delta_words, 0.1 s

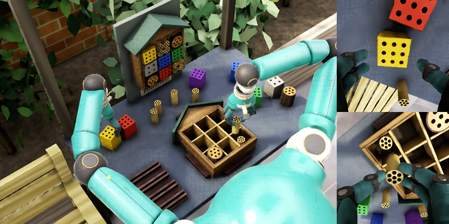R 187 1068 857, -2 100 8, -99 -1 -13, 17, tips 0 -17 145, 12 16 146, -12 18 147. L -282 1124 875, 0 100 0, 87 1 -49, 72, tips 0 45 145, 12 -44 147, -12 -43 147. Base. Camera 1222, -4 76 64, 100 5 0

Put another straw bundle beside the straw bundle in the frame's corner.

R near 8 tipaway 0 close 15t500510496i500494498m500492498 L left 1 tipaway 0 open 1t500500500i500500500m500500500
